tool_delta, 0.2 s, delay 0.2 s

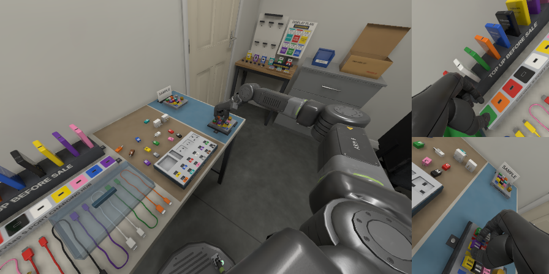R 101 462 574, 0 100 0, -83 0 55, 3, tips 16 34 124, 16 60 126, 6 44 67, -10 42 59, -22 41 53. L -557 386 -26, 0 100 0, 64 0 -77, 10, tips 15 -29 124, 16 -64 125, 6 -43 74, -10 -40 66, -21 -39 60. Base. Head -29 40. Camera 509, 4 71 70, 100 -5 0

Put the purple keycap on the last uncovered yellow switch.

R500500503500500500497t500505499i501494498m500500500r500500500l500500500 L500500500500500500501t500500500i500500500m500500500r500500500l500500500 B500500500
